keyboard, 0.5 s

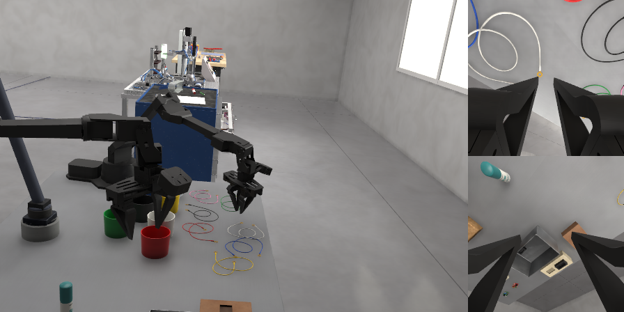R -139 424 828, 7 100 -2, 64 -3 77, 66. L 73 600 1364, 2 100 9, -66 -5 75, 20. Camera 649, 3 30 95, 100 -9 0

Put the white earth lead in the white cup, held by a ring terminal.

L> d3 f28 s11 e1 l1
